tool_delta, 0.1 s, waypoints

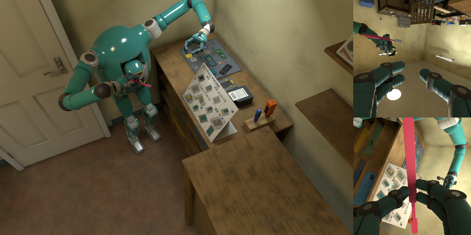R -245 1017 953, 48 52 70, 18 -85 50, 7, tips 0 -12 145, 12 12 146, -12 12 146. L 46 995 1158, -50 1 -87, 87 1 -50, 22, tips 0 20 146, 12 -19 147, -12 -19 147. Base. Camera 2275, -2 82 58, 100 3 0

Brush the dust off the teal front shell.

R548451451520496549493t500525486i500480490m500479490 L500500500501501500500t500500500i500500500m500500500 B500500500
